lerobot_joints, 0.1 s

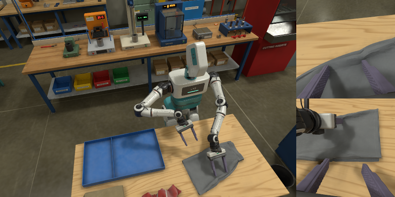R joints 87 58 -85 126 -117 66 -106, 504 -158 131, 56 26 -79, 7 -96 -26, 80. L joints 87 -13 -122 34 71 -45 69, 751 -22 26, 70 2 -71, 2 -100 0, 80. Torso joints 322. Base. Camera 1170 -635 1386, -69 16 -70, 27 96 -4
{"right_j1.pos": 87.2, "right_j2.pos": 58.3, "right_j3.pos": -85.0, "right_j4.pos": 126.4, "right_j5.pos": -117.1, "right_j6.pos": 66.2, "right_j7.pos": -106.1, "right_grip.pos": 63, "left_j1.pos": 87.2, "left_j2.pos": -12.7, "left_j3.pos": -122.1, "left_j4.pos": 34.0, "left_j5.pos": 71.1, "left_j6.pos": -44.7, "left_j7.pos": 69.4, "left_grip.pos": 63, "t1.pos": 322.1, "forward.pos": 0.0, "left.pos": 0.0, "turn_left.pos": 0.0}

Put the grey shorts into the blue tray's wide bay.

{"right_j1.pos": 87.2, "right_j2.pos": 58.3, "right_j3.pos": -85.0, "right_j4.pos": 126.4, "right_j5.pos": -117.1, "right_j6.pos": 66.2, "right_j7.pos": -106.1, "right_grip.pos": 63, "left_j1.pos": 86.2, "left_j2.pos": -13.1, "left_j3.pos": -122.2, "left_j4.pos": 32.8, "left_j5.pos": 70.8, "left_j6.pos": -44.2, "left_j7.pos": 69.1, "left_grip.pos": 63, "t1.pos": 322.1, "forward.pos": -0.1, "left.pos": 0.0, "turn_left.pos": 0.0}
